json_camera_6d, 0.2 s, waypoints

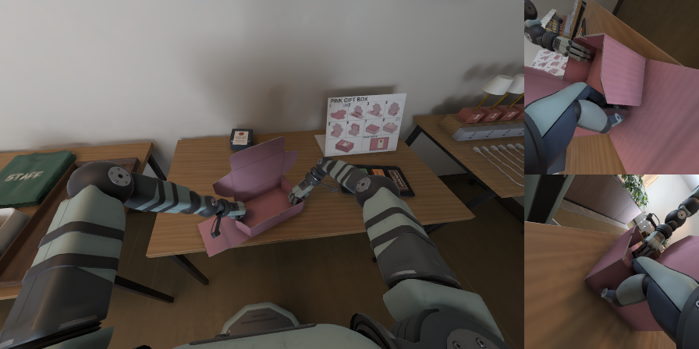R 154 123 803, -9 68 73, -88 30 -38, 5, tips 13 31 103, 18 49 104, 4 49 104, -10 50 102. L -99 175 767, -10 48 87, -94 25 -24, 0, tips 12 -30 103, 17 -39 104, 4 -41 104, -11 -43 102. Base. Camera 1518, 0 -65 -76
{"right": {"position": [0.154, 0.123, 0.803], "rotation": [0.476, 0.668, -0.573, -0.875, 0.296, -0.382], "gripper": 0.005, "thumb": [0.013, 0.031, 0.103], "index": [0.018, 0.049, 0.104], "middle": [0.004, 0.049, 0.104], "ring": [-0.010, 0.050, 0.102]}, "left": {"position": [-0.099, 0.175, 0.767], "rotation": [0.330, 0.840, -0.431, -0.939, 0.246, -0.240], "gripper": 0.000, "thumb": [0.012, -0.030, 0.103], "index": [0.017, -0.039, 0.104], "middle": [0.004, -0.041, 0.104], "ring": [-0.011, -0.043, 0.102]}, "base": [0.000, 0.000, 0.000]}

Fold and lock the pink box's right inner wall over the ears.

{"right": {"position": [0.154, 0.131, 0.811], "rotation": [0.475, 0.666, -0.575, -0.876, 0.295, -0.382], "gripper": 0.000, "thumb": [0.013, 0.037, 0.101], "index": [0.017, 0.045, 0.103], "middle": [0.004, 0.046, 0.103], "ring": [-0.010, 0.049, 0.101]}, "left": {"position": [-0.101, 0.180, 0.771], "rotation": [0.331, 0.836, -0.438, -0.939, 0.243, -0.245], "gripper": 0.000, "thumb": [0.017, -0.060, 0.088], "index": [0.015, -0.022, 0.095], "middle": [0.004, -0.035, 0.100], "ring": [-0.010, -0.039, 0.100]}, "base": [0.000, 0.000, 0.000]}
